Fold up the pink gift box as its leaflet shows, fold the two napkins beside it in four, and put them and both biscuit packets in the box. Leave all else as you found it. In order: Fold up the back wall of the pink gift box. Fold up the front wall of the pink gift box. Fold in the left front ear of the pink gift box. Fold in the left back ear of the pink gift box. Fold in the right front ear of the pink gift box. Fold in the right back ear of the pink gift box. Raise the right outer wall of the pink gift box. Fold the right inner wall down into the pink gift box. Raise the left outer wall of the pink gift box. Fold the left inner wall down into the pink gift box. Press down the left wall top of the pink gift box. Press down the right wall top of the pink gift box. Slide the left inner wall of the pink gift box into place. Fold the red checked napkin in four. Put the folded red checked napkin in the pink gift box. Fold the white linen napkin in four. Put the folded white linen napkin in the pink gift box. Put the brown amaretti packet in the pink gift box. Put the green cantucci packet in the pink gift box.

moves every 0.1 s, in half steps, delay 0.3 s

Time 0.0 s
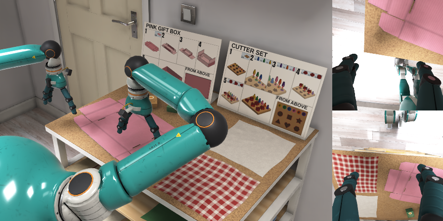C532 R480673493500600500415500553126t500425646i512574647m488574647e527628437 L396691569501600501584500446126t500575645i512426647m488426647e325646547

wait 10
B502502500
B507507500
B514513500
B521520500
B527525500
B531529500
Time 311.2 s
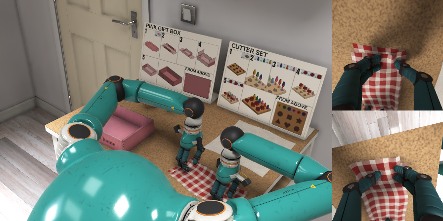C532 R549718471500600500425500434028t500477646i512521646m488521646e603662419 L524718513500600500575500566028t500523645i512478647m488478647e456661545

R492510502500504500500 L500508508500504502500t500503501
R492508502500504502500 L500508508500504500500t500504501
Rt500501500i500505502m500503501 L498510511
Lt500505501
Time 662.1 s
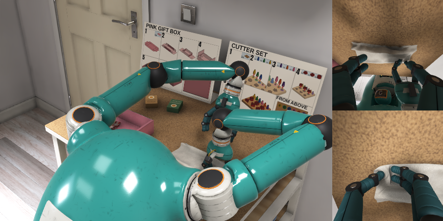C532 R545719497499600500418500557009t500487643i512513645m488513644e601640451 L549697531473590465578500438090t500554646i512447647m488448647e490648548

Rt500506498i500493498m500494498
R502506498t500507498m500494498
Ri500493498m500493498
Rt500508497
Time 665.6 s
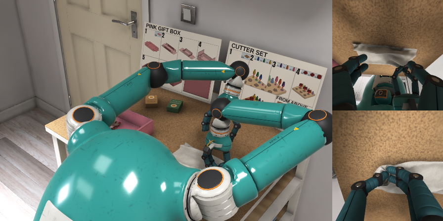C532 R543710497499600500418500557000t500494643i512506645m488507645e600636450 L549697531473590465578500438090t500554646i512447647m488448647e490648548

R498490500 L502498500498500500500t500501500m500499500
R498486502 L500496498496500503500
R498486502 L499498496
R498484500 L502498498498500502500
R496482501 L502496498496500503500i500499500
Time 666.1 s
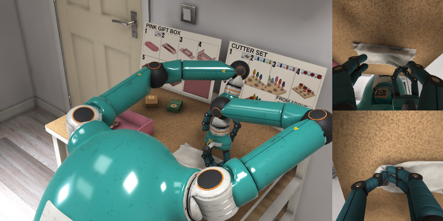C532 R543708497499600500418500557000t500494643i512506645m488507645e599636450 L549696531472589464579500438090t500554646i512447647m488447647e490648548

R496482501 L500496498495500503500
R494482501 L499496496495500503500t500501500m500499500
R494478501500498498500 L499496496495500505500i500499500
R495476503 L501496496495500505500m500498500
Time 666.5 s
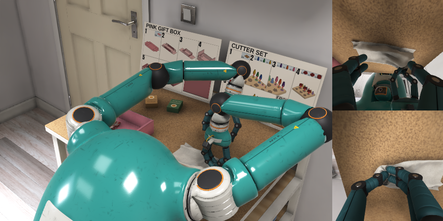C532 R542705498499600500418500557000t500494643i512506645m488507645e599634450 L549695530470588462578500438091t500554646i512447647m488447647e492648547

R493474504e492480500 L501496496495500505500i500499500
R493474504 L499494496495500505500t500501500i500499500e506494491
R491472504 L499494496495500505500
R491472504 L501494496493500504500t500502500i500498500
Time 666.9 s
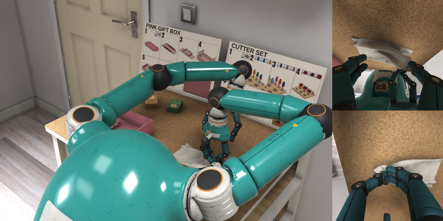C532 R541700498500600500417501556000t500494643i512506645m488507645e598632451 L549694529468585459579500438092t500555646i512446647m488446647e493649545

R491472504 L501496494493500505500
R491470504 L501494496493500505500m500499500
R489472504 L501494494493500505500e513492485
R489472504e495496505 L499496494493500505500i500499500m500498500e513480481
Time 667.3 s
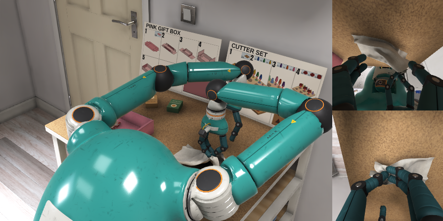C532 R539694499500600499417501556000t500494643i512506645m488507645e596628451 L549693528465582455579500438095t500556646i512445647m488445647e495649543

R489472506502500500500e490484502 L499494496493500505500e514476477
R489474506e494484499 L499494496493500505500t500501500e515478475
R489476504e489486504 L499496496495500505500e517480472
R489480504e491488504 L499496496495500505500i500499500e519478472
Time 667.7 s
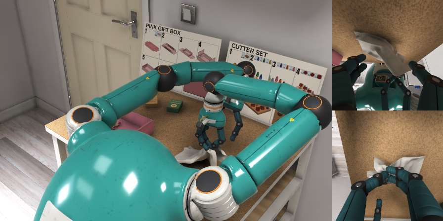C532 R537687500500600500417500556000t500494643i512506645m488507645e594626452 L549692527461578450578500438096t500557646i512444647m488444647e498647540

R489482504e491488506 L499498494495500505500e519480462
R491484506 L499496496496500503500e521478463
R493484504 L500494500498498500500e512484477
R493484504 L500492500t500501500i500499500m500499500e498494500
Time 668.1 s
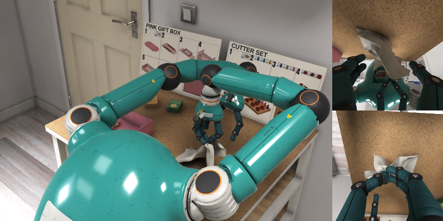C532 R534683501501600500417500556000t500494643i512506645m488507645e592623453 L549691526458574447578500438098t500558646i512443647m488443647e502643534

R493486504
R493488504 L498498500
R493490504 L500500498498500500500
R493490504 Lm500499499e506496489
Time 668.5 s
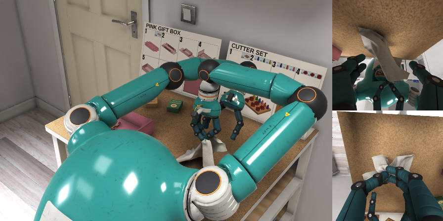C532 R532679502501600500417500556000t500494643i512506645m488507645e590621454 L549689525458573446579500438098t500558646i512443647m488443647e504640530

R496492503
hold
hold
hold
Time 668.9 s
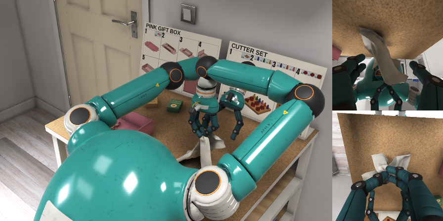C532 R531677502501600500417500556000t500494643i512506645m488507645e588620455 L549689525458572445579499438099t500559646i512443647m488443647e504639529

hold
hold
hold
hold
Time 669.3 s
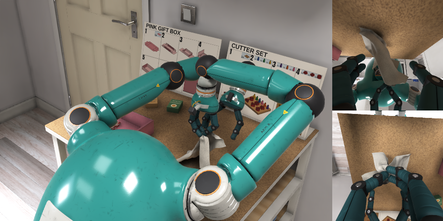C532 R531677502501600500417500556000t500494643i512506645m488507645e588619455 L549689525458572445579499438100t500559646i512443647m488442646e504639529

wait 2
R500504500 L500502500502500500500m500501500
R500510500 L502504498
R500512498 L504506497502500498500t500496500i500502500m500504501
R502512498 L505508497504500497500t500498499m500503500e499500504
R502514500 L505508497504500497500t500497500m500504501e499502506
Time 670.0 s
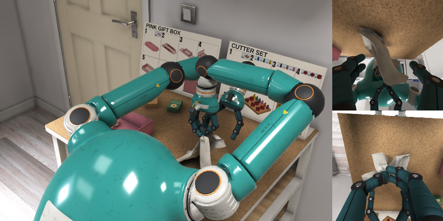C532 R531677502501600500417500556000t500494643i512506645m488507645e588620455 L549690525458573446579499438099t500559646i512443647m488442646e504639529

R502516500 L504508497504500497500t500492500i500506500m500507500e497498507
R502516500 L504508497504500497500t500501500i500501500m500501500e495496505
R504518497 L505508495504500497500t500495500i500504500m500505500e496498503
R504518497 L507512495504500497500t500501500i500501500m500499500e498500500
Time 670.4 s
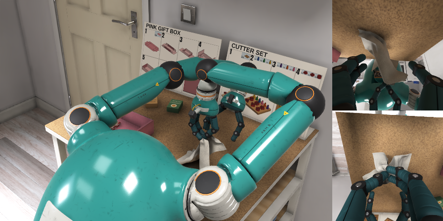C532 R531680502501600500417500556000t500494643i512506645m488507645e589621455 L550691524459574447579499438094t500556646i512444647m488445647e504639529

R504518497 L507510495505500497500t500498500i500503500m500503500e498496500
R504522497 L505510493505500497500m500501500e496494503
R503524493 L505512493505500495500t500497500i500502500m500503500e495494507
R500522490 L505512495505500495500t500491500i500507500m500507500
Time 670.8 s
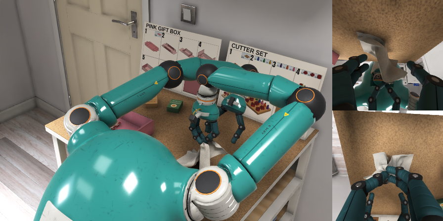C532 R532684502501600500417500556000t500494643i512506645m488507645e590622455 L551693523461577449579499438086t500552646i512448647m488450647e503638530

R500526488 L505514495505500497500t500496500i500504500m500503500
R497526486 L505512493504500497500t500498500m500502500
R496522482 L504514491504500497500t500494500i500505500m500506500
R494518481 L502514491504500497500t500503500i500501500m500501500
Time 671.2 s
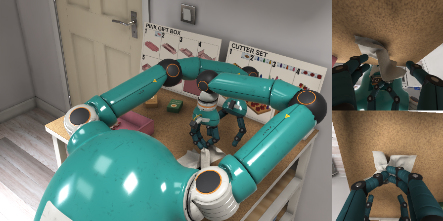C532 R532688500501600500417500556000t500494643i512506645m488507645e591625455 L552696522463580452579500438080t500549646i512451647m488453647e502637531

R494516479 L502512491t500497500i500505500m500505500
R494516479e503498495 L502512489502500498500t500500499i500501500m500499500
R492514479e501496496 L500514488504500497500i500502500m500501500
R491510477e501498496 L498510488t500498500i500503500m500502500
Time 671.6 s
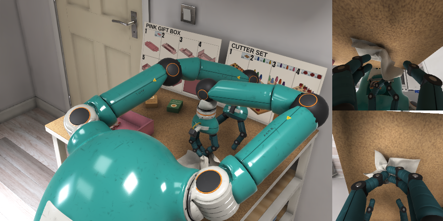C532 R532693497501600500417500556000t500494643i512506645m488507645e593626455 L553699520464582455579500438071t500544646i512456647m488457647e502636530

R491510477e502500498 L498510488502500498500t500499500i500500499m500500499
R492510481 L500510488502500498500t500496500i500503500m500503500
R492512481 L498510488t500498500m500501500
R495512483 L498508488502500500500t500496500i500503500m500503500
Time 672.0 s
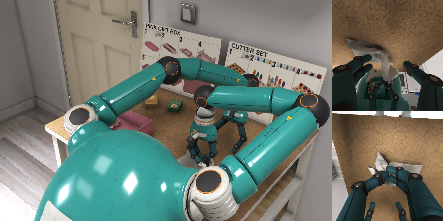C532 R530697492501600500417500556000t500494643i512506645m488507645e593626454 L553702518465583456579500438069t500544645i512458647m488458647e502635530

R495510485 L498506490504500497500t500499500i500501500m500501500
R495510487 L498506490
R496510489 L496506493t500499500i500501500m500501500
R498508490 L496506493t500499500e496504509
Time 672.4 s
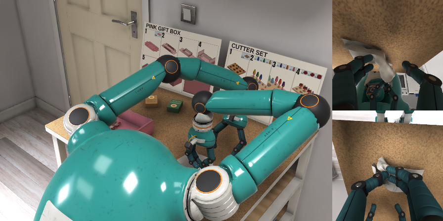C532 R528699488501600500417500556000t500494643i512506645m488507645e593626454 L553704515466584457578500438064t500541645i512460647m488460647e502633530

R498508490 L498506492502500500500e494506511
R498508490 L499506494i500501500e493500505
R498506492 L497504495
hold
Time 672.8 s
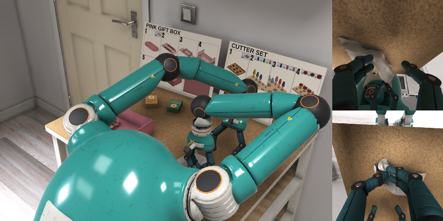C532 R528701485501600500417500556000t500494643i512506645m488507645e594627454 L552705513467585458578500438062t500540645i512461647m488461647e501632530

L500500498
R500500500
hold
L500500500500500498500t500499500i500501500m500501500
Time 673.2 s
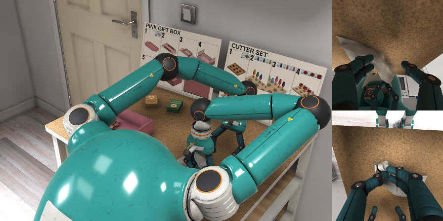C532 R527702484501600500417500556000t500494643i512506645m488507645e594627454 L552706512467585459578500438061t500539645i512462647m488462647e500632531

R502504500 L498498502502502498500
R506508501 L497494507504502497500
R510512500 L496494509505502495500t500496500i500503500m500503500
R514514499 L494494509505502495500t500499500i500501500m500501500
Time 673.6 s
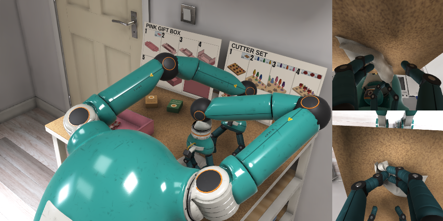C532 R528702484501600500417500556000t500494643i512506645m488507645e594627454 L552706512468585459578500438060t500539645i512462647m488462647e500632531

R516518499 L493494507505502495500t500496500i500503500m500503500
R516520501 L494494509505502495500t500499500i500501500m500501500
R515518501 L492492510505504495500i500501500m500501500
R515516501 L490492510507504495500t500499500i500501500
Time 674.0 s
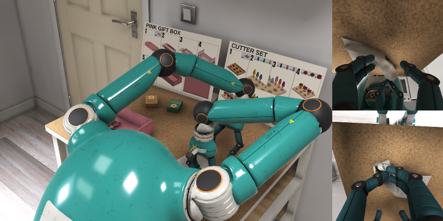C532 R530705484501600500417500556000t500494643i512506645m488507645e595629453 L550705514470588463577500437056t500537645i512463647m488463647e498629532

R512512500 L488494513507504493500i500502500m500502500e476484515
R508508498 L488492513507504493500t500498500i500503500m500503500e475488519
R504506501t500507497i500495498m500494498 L486494513509504492500t500496499i500503499e475486517
Rt500498500i500502500m500501500 L484494511509504492500t500498500i500503500m500503500e474482513
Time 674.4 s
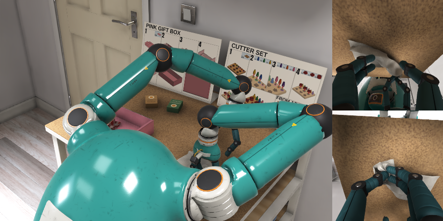C532 R533709484500600500417500556000t500494643i512506645m488507645e598632451 L549703516473591468576499435054t500535645i512465647m488464647e495625533

R500498500t500488502i500511501m500510501 L482496514509506492500t500496499i500504499m500504499e472482514
R500494500t500491502i500508501m500507501 L482496514510506490500t500498500i500503500m500503500e471484516
R500492500t500486502i500514501m500514501 L480498512510504490500t500496500i500503500m500504500e469484516
R498490500t500495501i500505501m500505501 L478500513508504490500t500498501e469484516
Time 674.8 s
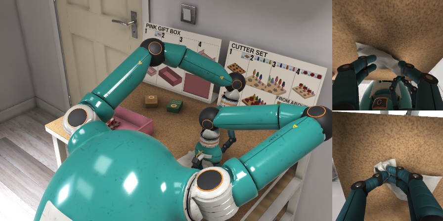C532 R534710484501600500417500556000t500493643i512507645m488507646e598633450 L546702519478594474573499432048t500532645i512468646m488467647e489622536

R498482500t500493500i500507500m500507500 L478500513508506490500t500497500i500502500e469486516
R496476503i500504500 L478502511510506490500t500492498i500506499m500506499e468488515
R496472503t500496500i500504500m500504500e493480495 L477504509511504492500t500498500i500501500m500501500e470492514
R495468503t500497500i500503500m500503500 L477504509509504492500t500495499i500504499m500505499e470492514
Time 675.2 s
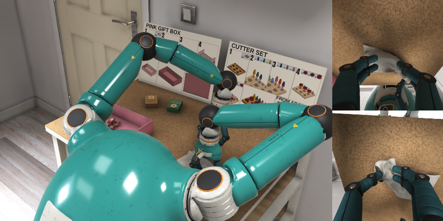C532 R534708484501600500417500556022t500480646i512519646m488519647e598632450 L541702522484597482571498429041t500529645i512471646m488472646e482618540

R491474506 L479506508509504492500t500501501i500500501m500500501e472494514
R487482509500502500500 L477508509509504492500t500496500i500503500m500503500e473498516
R484490511502506500500m500501500 L479506508507504493500t500500501i500500501m500500501e475500515
R480498514504510497500 L481508506505504493500t500496499i500503499m500504499e476500513
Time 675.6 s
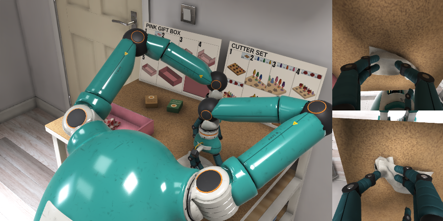C532 R533702485501600501417500556030t500476645i512523646m488523647e597628449 L537703525490599490568499427032t500524644i512475646m488475646e476616543

R475502519503512495500 L482508504505504495500t500500501i500501500m500501500e480502512
R470502524503514495500 L484506503505504495500t500501500i500502500m500501500e480504512
R465502529504514497500 L486506503505502495500t500499500m500501500
R462502534505514497500 L484506503505502495500t500501500i500502500m500501500
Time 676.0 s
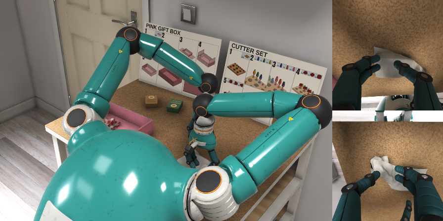C532 R529700487502600502420500560032t500475645i512524646m488524647e594626452 L532704526495600495566499425028t500522645i512476646m488477646e470615546

R460504536505512497500 L486506503t500497500i500501500m500502500
R460506536504512497500 L488506502504502497500t500501500m500501500e488506511
R462506536504510497500
R462506534504508497500
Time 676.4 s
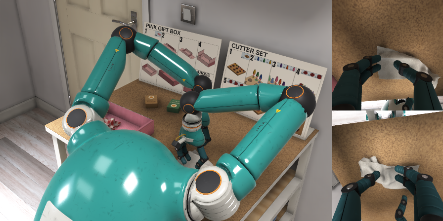C532 R521700494505600505427501568032t500475645i512524646m488524647e586624461 L529706527499600499564500423027t500522645i512478646m488478646e466615548

R465506531504508497500
R469506529504508497500e462494526 L500500500
R473506526504506499500
R478504521502506500500
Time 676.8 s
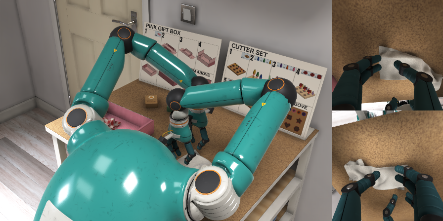C532 R513702502508599506432501574032t500475645i512524646m488524647e577624471 L528706527500600500564500423027t500523645i512478646m488479646e464616549

R486502511 L500500500
hold
R500500500
hold
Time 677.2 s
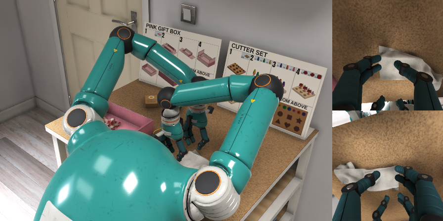C532 R507703507509599507436500577032t500475645i512524646m488524647e569624476 L528706527500600500564500423028t500523645i512478646m488479646e464616549

L500502500
L495508503505498505500
L489516506512496510500
L487522509514494509500e523506493
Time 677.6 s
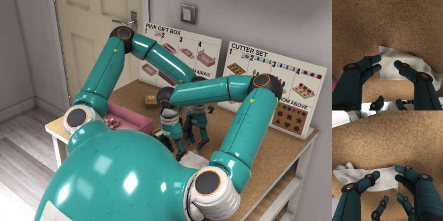C532 R507703507509599508436500577032t500475645i512524646m488524647e569624476 L528706527500600500564500423028t500523645i512478646m488479646e464616549

L485524509512496510500e517518505
L485526509507498507500e510520508
L489526506
R500500500 L495522503
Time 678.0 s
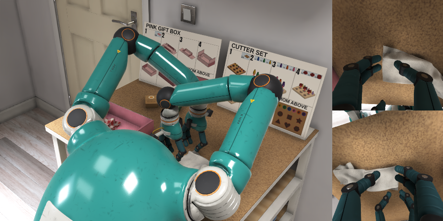C532 R507703507509599508436500577032t500475645i512524646m488524647e569624476 L526710529494599508566510425028t500523645i512478646m488479646e467616548

L498516500
L500512500
L500508500
L500504500
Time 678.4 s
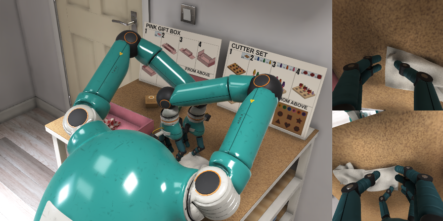C532 R507703507509599508436500577032t500475645i512524646m488524647e569624476 L524715530492599510566513426028t500523645i512478646m488479646e469620550

hold
hold
hold
L500504500
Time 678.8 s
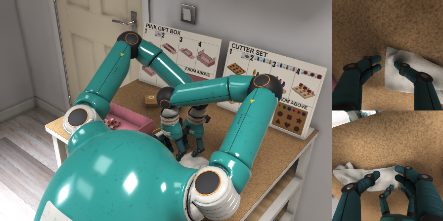C532 R507703507509599508436500577032t500475645i512524646m488524647e569624476 L524717530492599510566513426028t500523645i512478646m488479646e469621550

L500510500
L500510500
L500506500
Lt500501501
L498504502
hold
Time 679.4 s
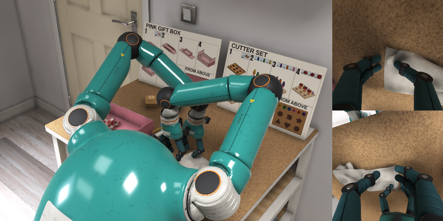C532 R507703507509599508436500577032t500475645i512524646m488524647e569624476 L524718530492599510566513426027t500522644i512478646m488479646e470621550

hold
Lt500501501
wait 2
L500504500t500502501
hold
L502502498
L504502497t500503502
L505504495
L505504493
L507504493t500505501
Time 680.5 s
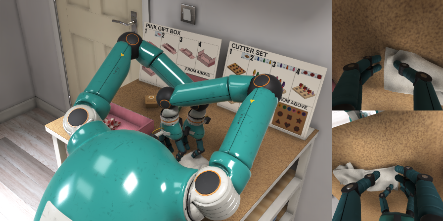C532 R507703507509599508436500577032t500475645i512524646m488524647e569624476 L524718530492599510566513426026t500521645i512478646m488479646e470621550

L507504493t500506501
L507504493t500507501
L507504493t500507502
L507504493t500508502
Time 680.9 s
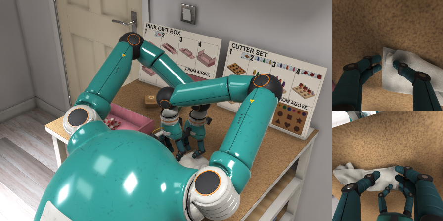C532 R507703507509599508436500577032t500475645i512524646m488524647e569624476 L525718529492599510566513426024t500520645i512478646m488479646e471621549

L505504493
L505504495t500508502
Lt500509502
L502504498
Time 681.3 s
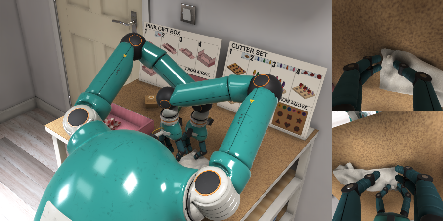C532 R507703507509599508436500577032t500475645i512524646m488524647e569624476 L526718527492599510566513426025t500520645i512478646m488479646e473622549

Lt500509502
hold
hold
hold
hold
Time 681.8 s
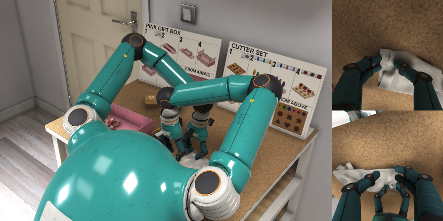C532 R507703507509599508436500577032t500475645i512524646m488524647e569624476 L527718527492599510566513426027t500522645i512478646m488479646e473622548

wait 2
L500504500t500501501i500503500m500502500
Lt500497499m500503499
L500504502t500498500m500502500
Lt500495498i500503499m500503499
L498504502t500489497i500507498m500507498
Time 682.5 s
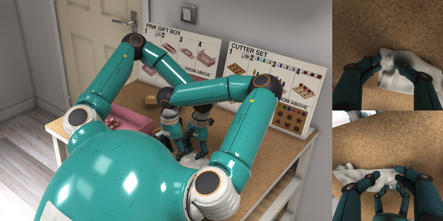C532 R507703507509599508436500577032t500475645i512524646m488524647e569624476 L527718527492599510566513426026t500523645i512479646m488480646e473622548

L498506500495498497500t500485495i500510497m500511497
L500506500493500493500t500489497m500508498
L498504502492500491500t500496499i500504499
L498506500490500492500t500501502i500501501m500501501
